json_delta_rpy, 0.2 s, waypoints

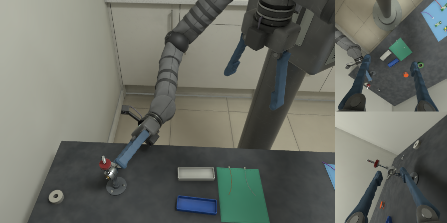R 686 58 885, 86 52 -1, 28 -47 -83, 56. L 376 177 1130, 0 0 -100, -9 100 0, 124. Camera 770 484 1522, -34 -61 -72, -87 49 0

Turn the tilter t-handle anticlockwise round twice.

{"right": {"position": {"x": -0.4, "y": -1.1, "z": -0.2}, "rotation": {"roll": 27.5, "pitch": 15.3, "yaw": 3.8}, "grip": 0.20}}
